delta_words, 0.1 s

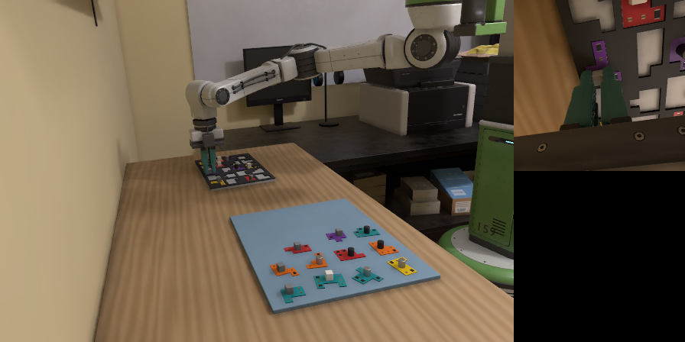R -166 379 1185, 0 100 0, 96 0 29, 11. Base. Camera 404, -2 32 95, 100 6 0

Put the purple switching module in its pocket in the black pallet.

R right 0 open 15 B500500500
